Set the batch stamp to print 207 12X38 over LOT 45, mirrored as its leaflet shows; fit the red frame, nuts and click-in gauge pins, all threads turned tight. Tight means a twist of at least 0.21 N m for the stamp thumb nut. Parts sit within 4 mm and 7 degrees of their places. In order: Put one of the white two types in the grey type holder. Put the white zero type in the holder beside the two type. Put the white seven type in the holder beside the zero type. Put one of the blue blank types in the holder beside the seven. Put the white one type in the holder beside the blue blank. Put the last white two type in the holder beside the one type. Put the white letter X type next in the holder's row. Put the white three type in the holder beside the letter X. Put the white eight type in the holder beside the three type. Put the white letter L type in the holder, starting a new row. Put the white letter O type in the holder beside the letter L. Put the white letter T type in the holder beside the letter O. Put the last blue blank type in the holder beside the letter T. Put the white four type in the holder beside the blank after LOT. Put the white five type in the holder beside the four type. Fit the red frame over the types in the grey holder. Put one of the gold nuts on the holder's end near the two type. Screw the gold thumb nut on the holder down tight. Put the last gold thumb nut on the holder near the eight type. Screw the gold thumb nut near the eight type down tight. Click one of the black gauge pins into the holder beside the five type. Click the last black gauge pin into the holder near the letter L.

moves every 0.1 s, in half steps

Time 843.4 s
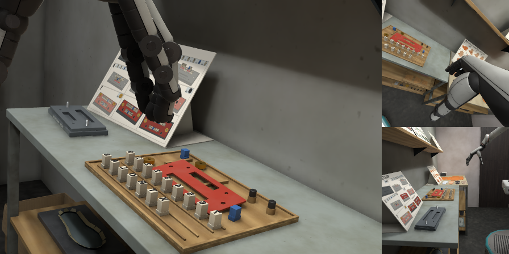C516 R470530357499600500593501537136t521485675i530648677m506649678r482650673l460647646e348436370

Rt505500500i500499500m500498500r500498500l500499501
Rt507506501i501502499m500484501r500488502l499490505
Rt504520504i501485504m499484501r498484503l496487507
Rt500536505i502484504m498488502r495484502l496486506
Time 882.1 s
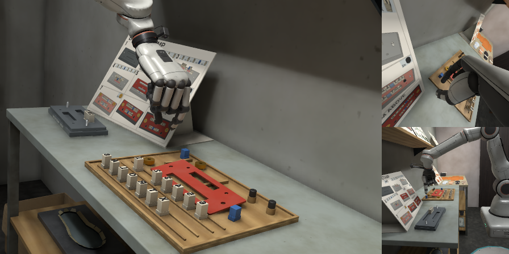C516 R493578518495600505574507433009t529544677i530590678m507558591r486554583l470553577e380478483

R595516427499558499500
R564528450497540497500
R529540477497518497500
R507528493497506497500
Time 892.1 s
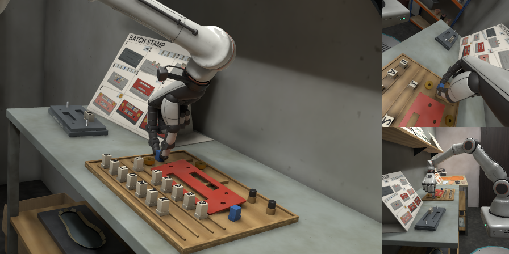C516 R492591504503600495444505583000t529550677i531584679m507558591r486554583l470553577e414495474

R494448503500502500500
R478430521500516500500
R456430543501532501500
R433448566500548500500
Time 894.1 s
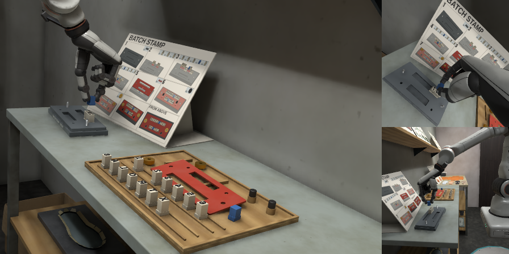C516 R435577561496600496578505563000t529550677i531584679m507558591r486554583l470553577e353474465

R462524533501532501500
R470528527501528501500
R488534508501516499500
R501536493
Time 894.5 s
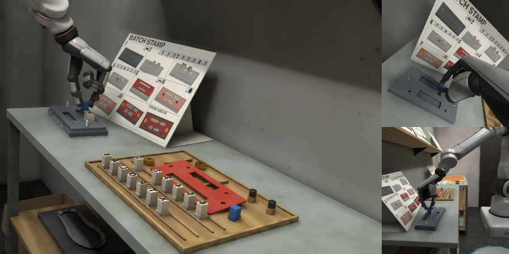C516 R431584565496600497587505549000t529550677i531584679m507558591r486554583l470553577e356474467

R504522490
hold
hold
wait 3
R503500497
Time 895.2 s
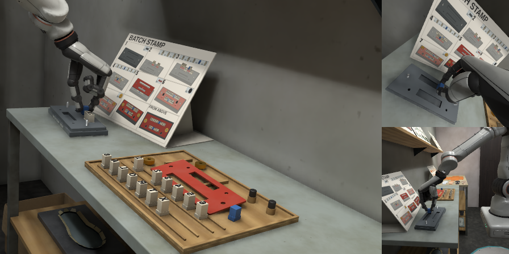C516 R431586564496600497587505549000t529550677i531584679m507558591r486554583l470553577e356474468

hold
hold
R501498499
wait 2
R498500496500502497500
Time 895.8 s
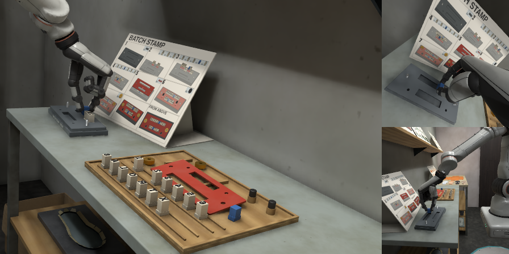C516 R431586564496600497587505549000t529550677i531584679m507558591r486554583l470553577e356474468

R497502494502502491500
R498502496502502491500
R500504497
R501506499
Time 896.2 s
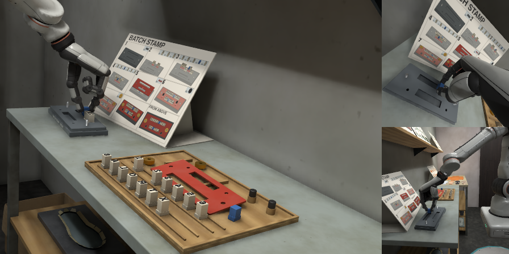C516 R431586564501600499588500548000t529550677i531584679m507558591r486554583l470553577e355474467

R503508500
R503508500
R501506499
R501504496
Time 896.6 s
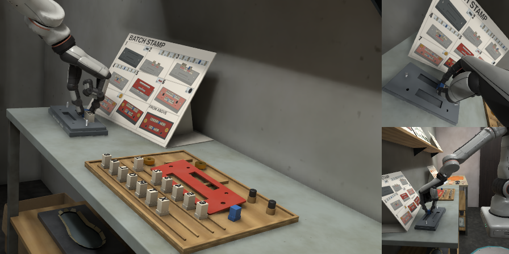C516 R432588564500600498588501548000t529550677i531584679m507558591r486554583l470553577e356474468

R501504496
hold
hold
hold
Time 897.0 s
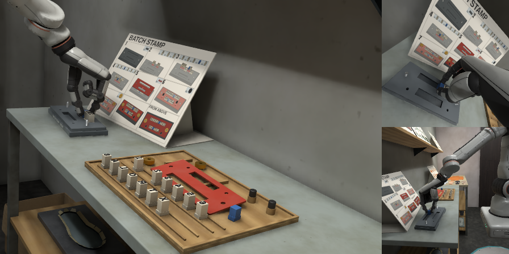C516 R432589563500600498588500548000t529550677i531584679m507558591r486554583l470553577e356474468

Rt503492500i500506500
Rt505487500i500507500
Rt506485499i500507500
Rt500496500i500502500
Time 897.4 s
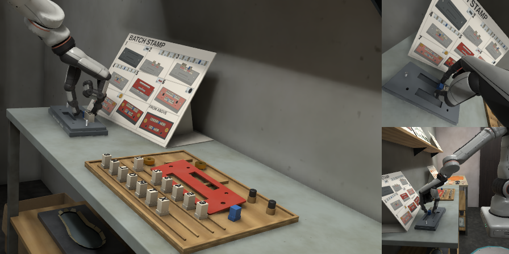C516 R432589563500600498588500548016t535537676i531591679m507558591r486554583l470553577e356474468

R500500497t496504501i499499500
Rt495507501
Rt497505500
hold
Rt499501500
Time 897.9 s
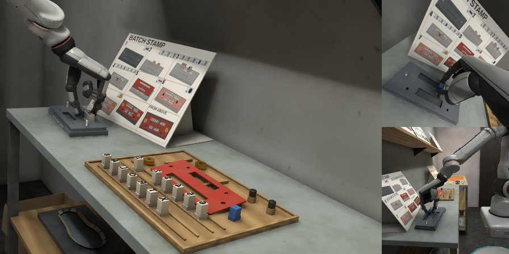C516 R432589563500600498588500548009t530544677i530590679m507558591r486554583l470553577e356474468

hold
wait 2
R501474499
R505452491
R523448459
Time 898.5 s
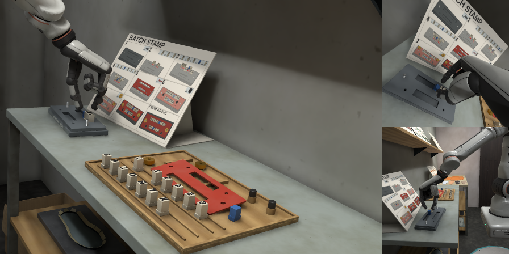C516 R433583562501600498588500548008t529544677i530590679m507558591r486554583l470553577e354474465

R543460426501496501500
R556476402
R562488392500496500500
R564494390499496499500
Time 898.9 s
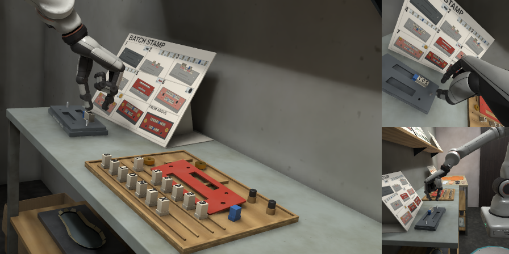C516 R445578541500600500586500551008t529544677i530590679m507558591r486554583l470553577e346475459

R561494393499496499500
R557496398499496499500
R560496398
R561498396497496500500
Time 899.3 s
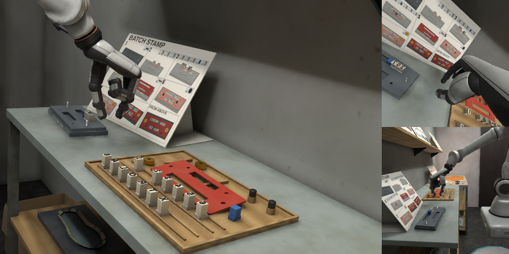C516 R456577521500600501585500553008t529544677i530590679m507558591r486554583l470553577e342475463

R564502390
R565502389497496497500
R565504389497496497500
R564506390497496500500
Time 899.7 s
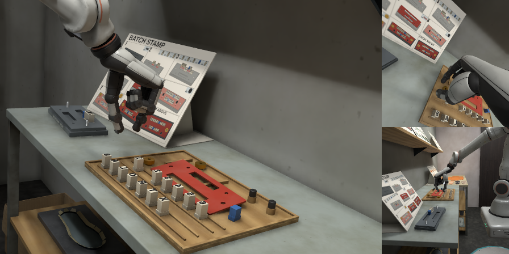C516 R472577495500600501583499556008t529544677i530590679m507558591r486554583l470553577e350474469

R558512396497496500500
R543524423
R521536462
R506532487
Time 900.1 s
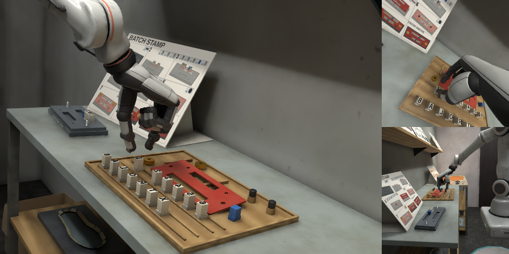C516 R480583481499600501582500557008t529544677i530590679m507558591r486554583l470553577e363474468

R500516500
hold
hold
hold
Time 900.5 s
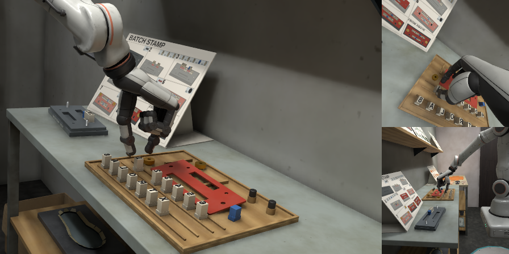C516 R480584481500600500582500557008t529544677i530590679m507558591r486554583l470553577e364474468

R499498499500498500500
R499502499
R499514499
R497526500
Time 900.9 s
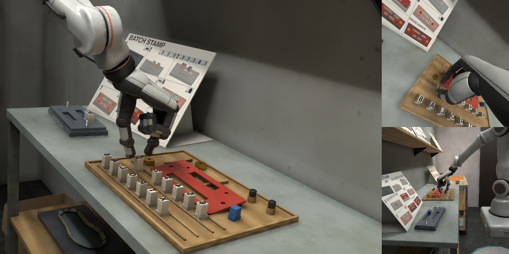C516 R480586481500600500582500558008t529544677i530590679m507558591r486554583l470553577e365474468

R497528500
R497524497
R497514497
R499504499
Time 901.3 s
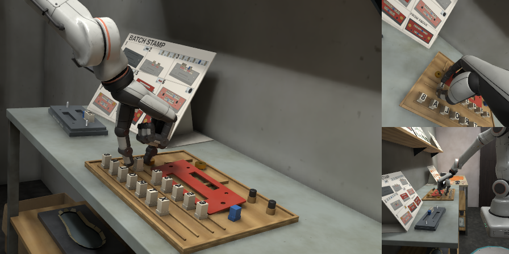C516 R480591480500600500582500558008t529544677i530590679m507558591r486554583l470553577e367474468

hold
hold
Rt500505500i500493500
hold
Ri500494499
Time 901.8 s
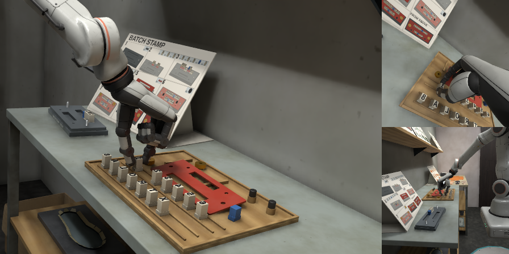C516 R480591480500600500582500558002t529548677i530584679m507558591r486554583l470553577e367474468

hold
Rt499502500i500497499
Rt499504499i500497499
Rt499505498i500496499
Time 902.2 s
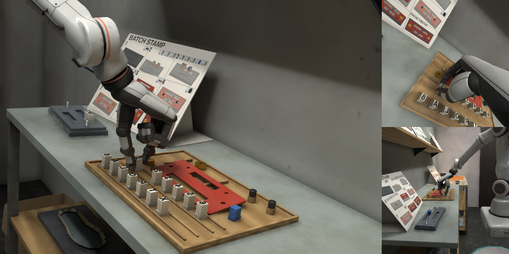C516 R480591480500600500582500558001t528549677i530583678m507558591r486554583l470553577e367474468

Rt499506498i500495499
Rt500506498
Rt502505498i500494498
hold
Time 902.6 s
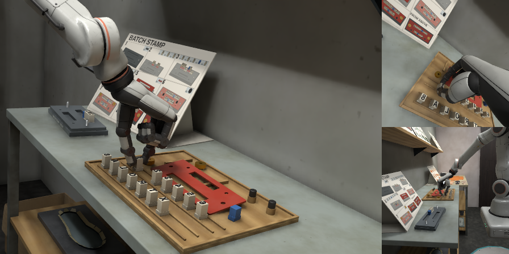C516 R480591480500600500582500558000t529549677i530583678m507558591r486554583l470553577e367474468

hold
R499474501
R496448504
R484430526
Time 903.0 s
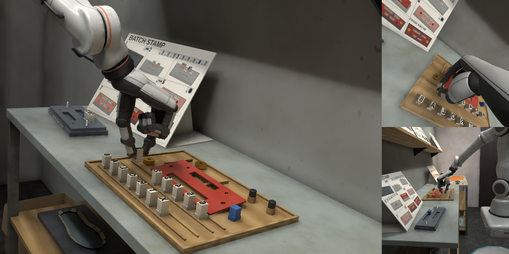C516 R479584481500600500582500557000t529549676i530583678m507558591r486554583l470553577e364474468

R467430554
R451450585500502500500
R439480604499504501500
R434494612
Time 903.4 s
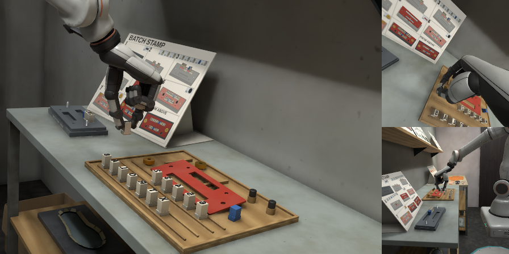C516 R468575501500600499583501556000t529549676i530583678m507558591r486554583l470553577e349474469

R434494612501502501500
R434494612
R433496610503502500500
R435498611504504501500
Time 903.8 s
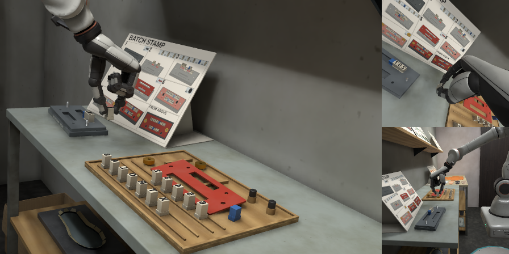C516 R454574525501600499584500554000t529549676i530583678m507558591r486554583l470553577e340475462

R434500612503504503500
R432502614
R432502614503502503500
R435504611504504501500
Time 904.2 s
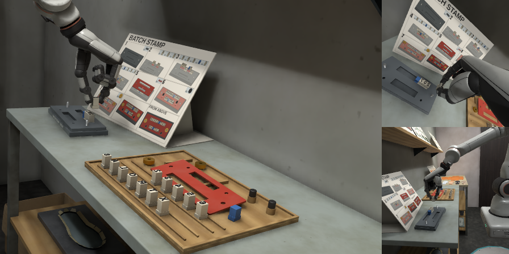C516 R440574549501600499585500552000t530549676i530583678m507558591r486554583l470553577e345475458

R435508611
R444520595503502503500
R457536574
R479546535
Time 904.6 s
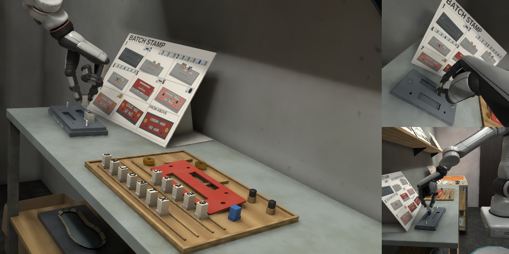C516 R429579567501600499586500551000t530549676i530583678m507558591r486554583l470553577e354474465

R499544501503500503500
R505526488
hold
hold
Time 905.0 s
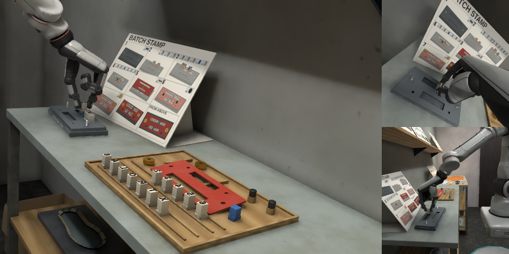C516 R429585567500600500586500551000t530549676i530583678m507558591r486554583l470553577e356474467

hold
hold
hold
R503504497500504500500
R504508496499506499500
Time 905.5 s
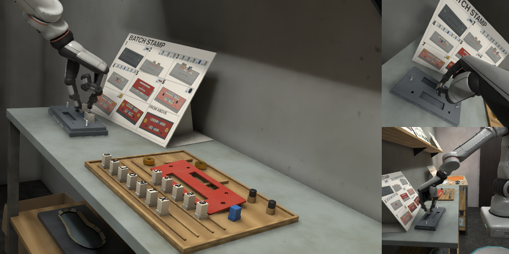C516 R429585567500600500587500549000t530549676i530583678m507558591r486554583l470553577e356474467

R506510497
R504508498
R501508499
R500508497
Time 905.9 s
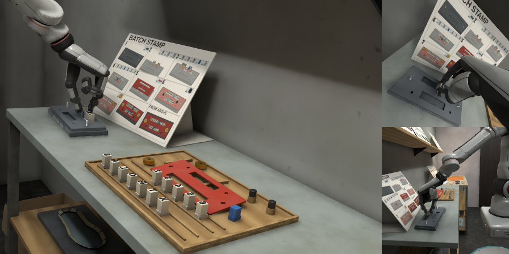C516 R430588567500600499587500548000t530549676i530583678m507558591r486554583l470553577e357474469

R500506497
R501504496
R501502499
hold
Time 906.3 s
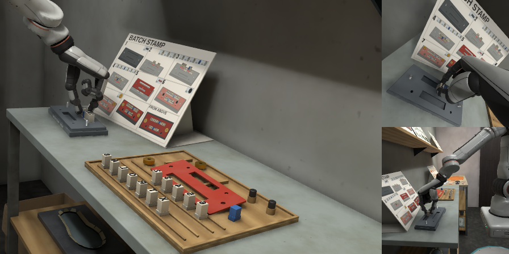C516 R430589567500600499588500548000t530549676i530583678m507558591r486554583l470553577e357474469

hold
hold
Rt503493500i500507500
R500500497t505490500
Rt506488500i499507500
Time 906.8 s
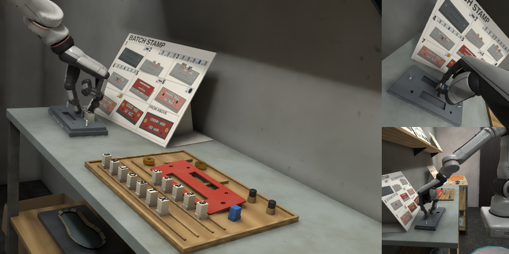C516 R430589567500600499587500548008t533544676i530588678m507558591r486554583l470553577e357474469

Rt500497500i500503500
Rt496503501
Rt495505501i500499500
Rt497504500
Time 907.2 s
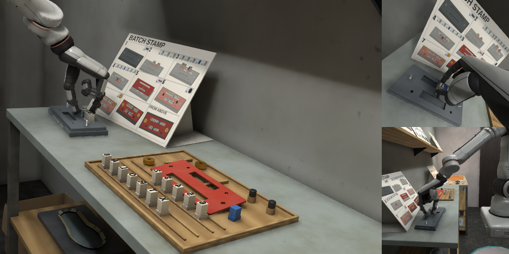C516 R430589567500600499587500548011t531542677i530590678m507558591r486554583l470553577e357474469

Rt498502500
hold
hold
R500472497
R505446488
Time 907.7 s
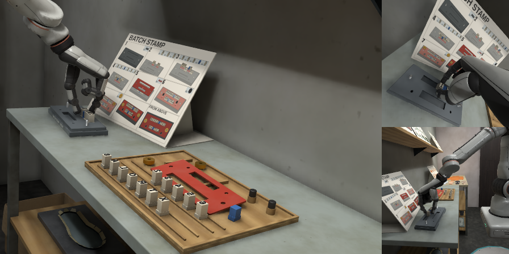C516 R430588566500600499588500548008t529544677i530589678m507558591r486554583l470553577e356474468

R527446452
R551464414500498500500
R565480389
R569488385500496500500
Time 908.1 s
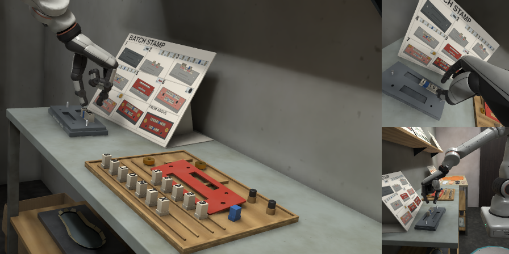C516 R439578551500600500587500549008t529544677i530589678m507558591r486554583l470553577e348475460

R569494385
R564494393499498499500
R561496396499498499500
R563496395497498497500
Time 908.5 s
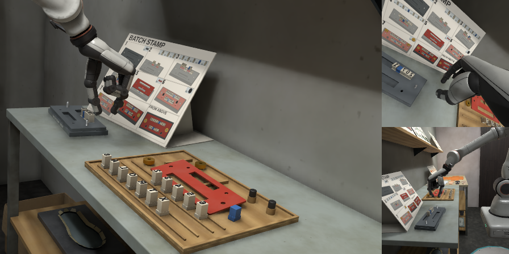C516 R452577530500600501586500551008t529544677i530589678m507558591r486554583l470553577e342475462

R562498392496496499500
R568500383
R573502380497498500500
R570504380497496500500
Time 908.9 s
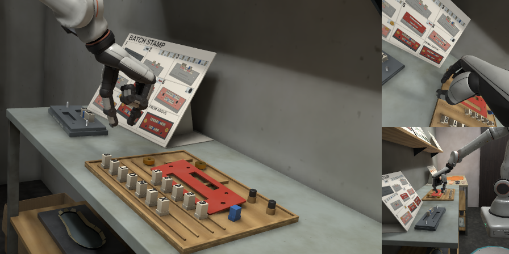C516 R468577503500600501585500553008t529544677i530589678m507558591r486554583l470553577e348474468

R569504382
R570504380497496497500
R570506383
R566510388497498500500
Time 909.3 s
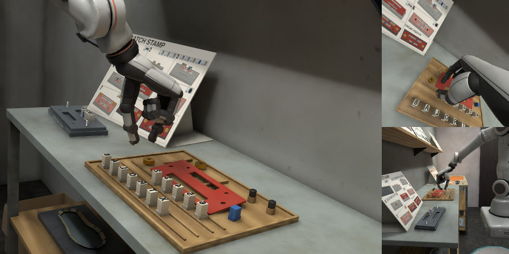C516 R484578477500600501583499556008t529544677i530589678m507558591r486554583l470553577e364474468

R553520408497498500500
R530534449
R512534481
R501518496
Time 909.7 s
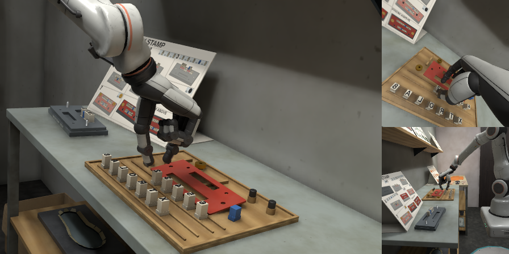C516 R492584464499600501582500557008t529544677i530589678m507558591r486554583l470553577e377476464

hold
hold
hold
R499500501
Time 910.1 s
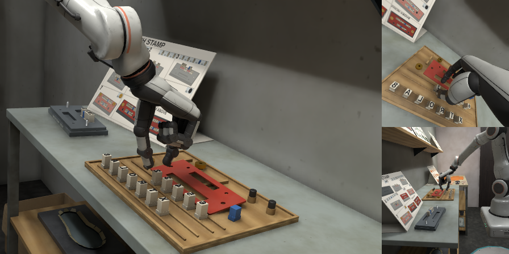C516 R491584464500600500582500557008t529544677i530589678m507558591r486554583l470553577e376476464

hold
R497500503
R497500503
hold
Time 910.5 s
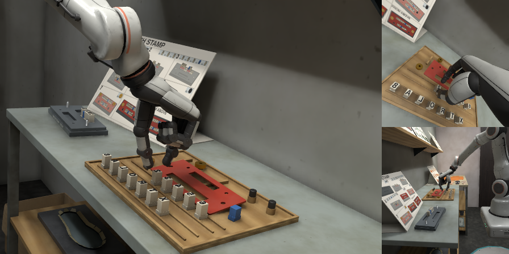C516 R491584464500600500582500557008t529544677i530589678m507558591r486554583l470553577e376476464

hold
R499512501
R499524501
R499530501500498500500
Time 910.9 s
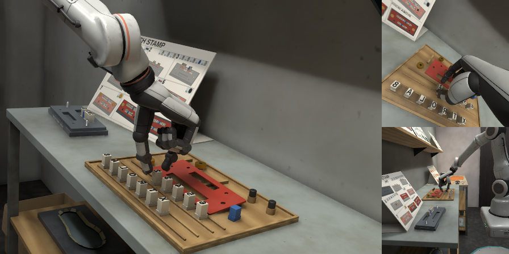C516 R491588465500600500582500557008t529544677i530589678m507558591r486554583l470553577e377476464

R500524500
R499516499
hold
hold
hold
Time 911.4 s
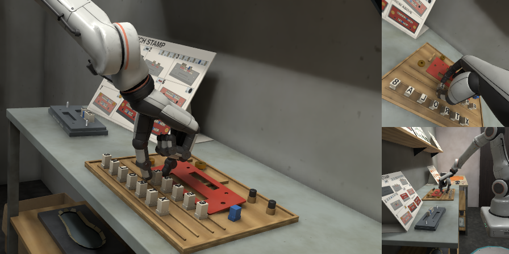C516 R491591464500600500582500557008t529544677i530589678m507558591r486554583l470553577e379477463

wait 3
R499496499
hold
hold
R499500501
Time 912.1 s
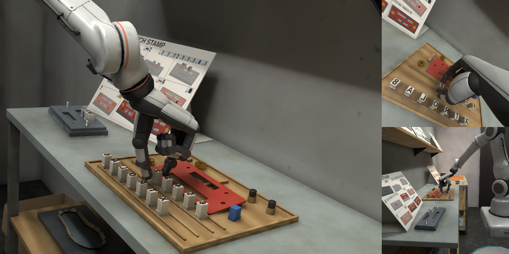C516 R491591464500600500582500557008t529544677i530589678m507558591r486554583l470553577e379477463

Rt500505500i500493500
hold
hold
Rt500502500
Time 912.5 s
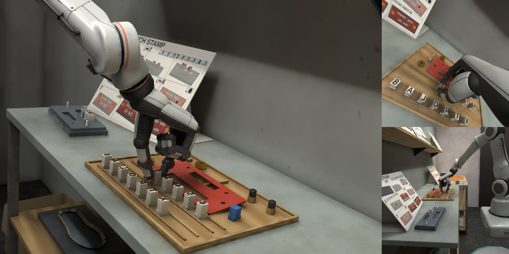C516 R491591464500600500582500557002t529548677i530584678m507558591r486554583l470553577e379477463

Rt500503500i500498500
Rt499504500i500497500
Rt499505499i500496499
Ri500495498
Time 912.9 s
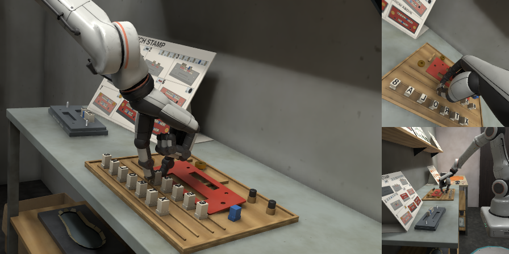C516 R491591464500600500582500557000t529549678i530583679m507558591r486554583l470553577e379477463

Rt500505498i499494498
Rt502504497i499494497
hold
hold
